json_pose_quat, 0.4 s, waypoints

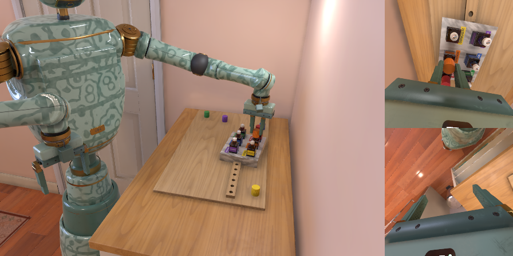R 345 -224 1028, 0 0 -100, 0 100 0, 110. L 542 464 981, -1 1 -100, -97 -26 0, 26. Base. Camera 1047 -494 1526, -59 67 -45, 75 66 0
{"right": {"position": [0.345, -0.224, 1.028], "rotation": [0.000, 0.000, -1.000, 0.000], "gripper": 0.110}, "left": {"position": [0.542, 0.464, 0.981], "rotation": [0.000, -0.794, 0.608, 0.004], "gripper": 0.026}, "base": [0.000, 0.000, 0.000]}

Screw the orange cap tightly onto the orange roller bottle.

{"left": {"position": [0.541, 0.465, 0.977], "rotation": [0.001, -0.895, 0.446, 0.005], "gripper": 0.022}}
